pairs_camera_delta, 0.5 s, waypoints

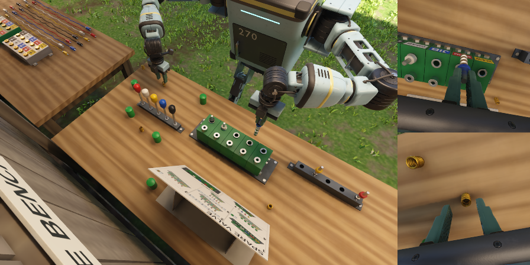R -202 -295 1186, 4 52 85, 80 49 -34, 40. L 237 -44 829, 3 52 85, 80 50 -34, 10. Base. Camera 904, -3 -52 -85

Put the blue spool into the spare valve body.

R: position x=+0 y=+0 z=+0 rotation rx=+0.6 ry=+0.6 rz=-0.4 | L: position x=-77 y=-4 z=+8 rotation rx=-0.1 ry=-0.4 rz=+0.4 grip=-10 | base forward=+0 left=+0 turn_left=+0.0
